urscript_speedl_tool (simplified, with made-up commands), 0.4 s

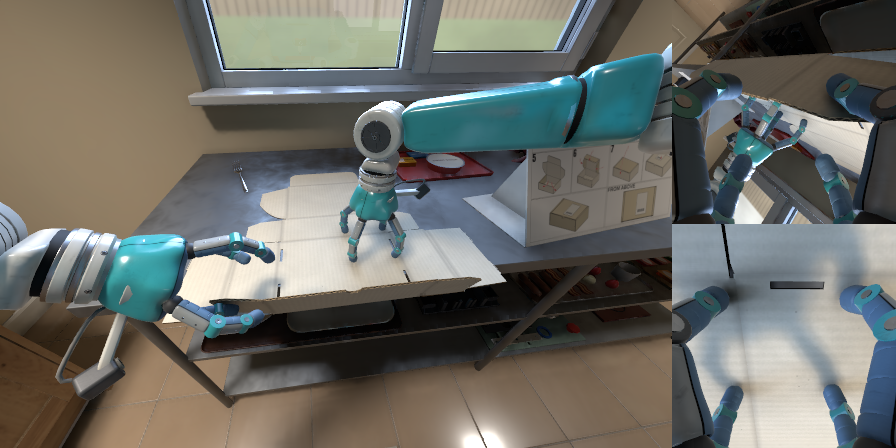R 67 310 334, 0 100 -1, -60 -1 -80, 99, tips 0 -56 123, 57 0 123, 0 57 123, -58 0 123. L -111 234 171, 71 63 33, -57 78 -26, 80, tips 0 47 123, 46 0 123, 0 -46 123, -46 0 123. Base. Head -7 39. Camera 325, 0 63 78, 100 0 0

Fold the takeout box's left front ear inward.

right: speedl(in_tool([0.000, 0.000, 0.000, 0.00, 0.00, 0.00]), a=5)
right: rq_move(52)
right: set_thumb([0.000, 0.000, 0.000])
right: set_index([0.000, 0.000, 0.000])
right: set_middle([0.000, 0.000, 0.000])
right: set_ring([0.005, 0.000, 0.002])
left: speedl(in_tool([-0.048, -0.108, 0.073, 0.26, 0.51, 0.38]), a=5)
left: rq_move(94)
left: set_thumb([0.000, -0.004, -0.001])
left: set_index([0.000, 0.000, 0.000])
left: set_middle([0.000, 0.000, 0.000])
left: set_ring([0.000, 0.000, 0.000])
set_base([0.000, 0.000, 0.000])
set_head([0.00, 0.00])
